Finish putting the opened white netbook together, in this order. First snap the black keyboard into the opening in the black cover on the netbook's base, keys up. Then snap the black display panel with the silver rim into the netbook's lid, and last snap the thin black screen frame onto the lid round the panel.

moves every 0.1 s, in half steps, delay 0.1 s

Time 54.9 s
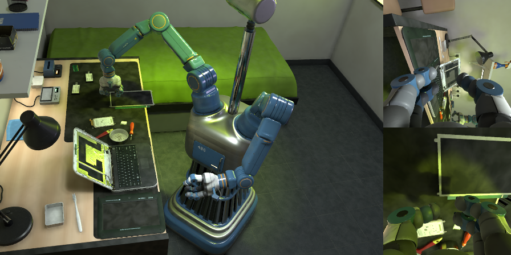C541 R426801657509600501598491516020t500478608i515521609m485520610e483710683 L529786496403520486480402499030t500527616i515474617m484475617e602705527

Re488486505 L500464500e500466500
Re487484505 L500464500e500464500
Re487484505 L500462500e500462500
Re485484504 L500460500e500460500
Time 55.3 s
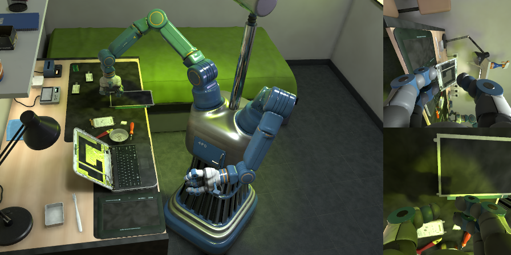C541 R426802657509600501598491516020t500478608i515521609m485520610e481706685 L529779496403520486480402499030t500527616i515474617m484475617e602697527

Re486486502 L500458500e500460500
Re486486502 L500456500e502458501
Re486486502 L500456500e501456503
Re486486502 L502454501e501456503
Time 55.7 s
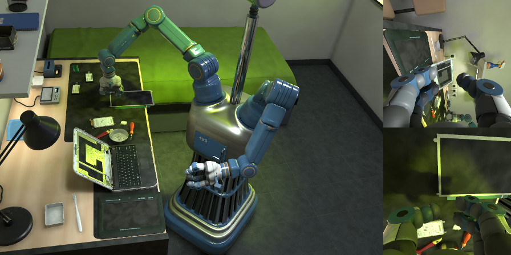C541 R426802657509600501598491516020t500478608i515521609m485520610e478703685 L529768496403520486480402499030t500527616i515474617m484475617e602688527

R500500500e486486502 L502454501e501456503
Re487486500 L500454500e501456503
Re488486501 L500456500e502458501
Re488488501 L500458500e500458500
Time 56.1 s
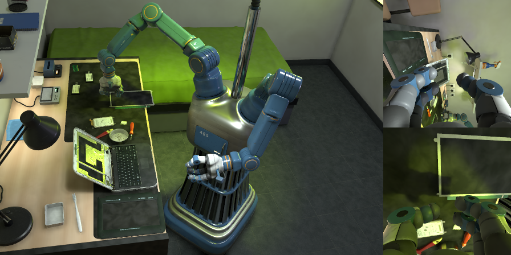C541 R426802657509600501598491517020t500478608i515521609m485520610e475700686 L529759496403520486480402499030t500527616i515474617m484475617e602678528

Re488488501 L500458500e500460500
Re489488499 L500460500e500460500
Re489488499 L500460500e500460500
Re489488499 L500460500e500460500
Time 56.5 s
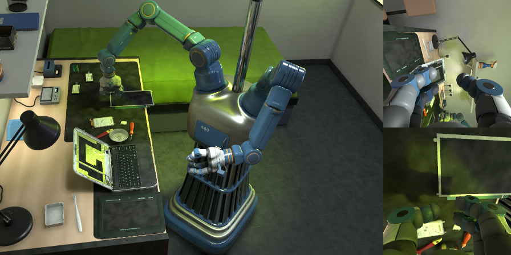C541 R426802657509600501598491517020t500478608i515521609m485520610e472697686 L529750496403520486480402499030t500527616i515474617m484475617e602669528

Re490488497 L500460500e500460500
Re490490497 L502462501e500462500
R499498502e492490498 L502464501e499464497
R500498500e492490498 L499466502e498466495
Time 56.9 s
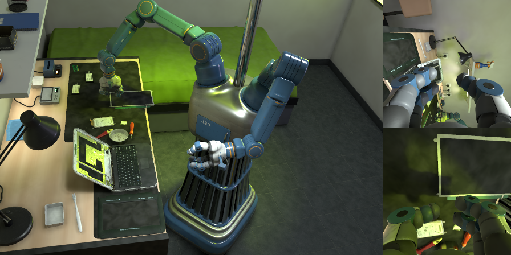C541 R426802657509600501598491516020t500478608i515521609m485520610e470695685 L529741496403520486480402499030t500527616i515474617m484475617e602661528

Re493490496 L500470500e496468494
Re493492496 L500474500e497472496
Re495494497 L500476500e498476499
Re496494498 L502480501e500480500
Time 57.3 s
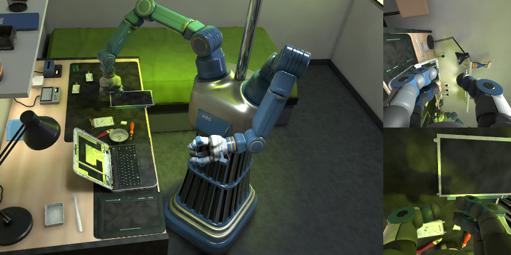C541 R426802657509600501598491516020t500478608i515521609m485520610e468693685 L529735496403520486480402499030t500527616i515474617m484475617e602654527

L502482501e500484500
L500486500e502486501
R500496500 L500488500e502490501
Le500494500
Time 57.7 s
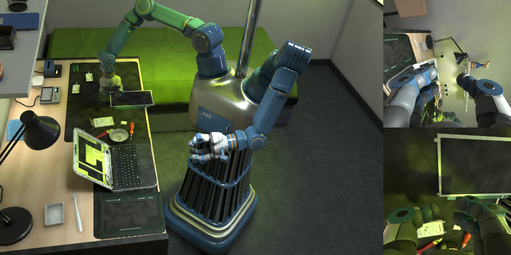C541 R426802657509600501598491517020t500478608i515521609m485520610e468692684 L529732496403520486480402499030t500527616i515474617m484475617e602650527

hold
L499498502
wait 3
Rt500498503i500502502m500502502
Rt500487509i500513508m500513508
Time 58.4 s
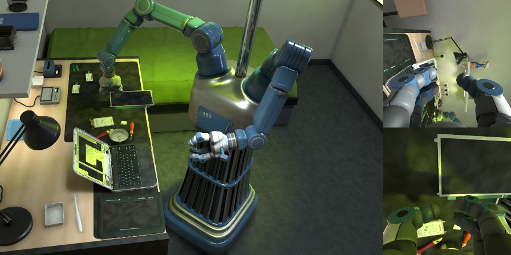C541 R426801657509600501598491517020t500478608i515521609m485520610e468692684 L529731496403520486480402499030t500527616i515474617m484475617e602649527

Rt500470513i500531512m500528512
Rt500459507i500540508m500537509
Rt500464500i500535501m500534502
Rt500477496i500522497m500525497
